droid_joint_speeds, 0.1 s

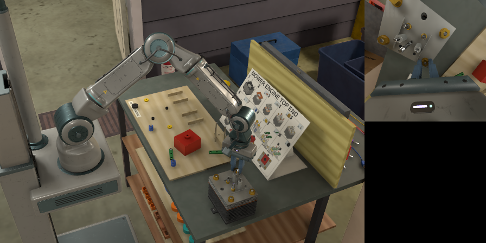R joints -2 49 -38 93 36 51 93, 570 -220 833, 0 0 -100, -60 80 0, 16. Torso joints 478. Base. Camera -26 -1170 1926, 29 73 -62, 93 -38 0

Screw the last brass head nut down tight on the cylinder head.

[-0.30, 0.21, -0.52, 0.04, 0.56, 0.19, 1.76, 1.00, 0.004, 0.000, 0.000, 0.00]
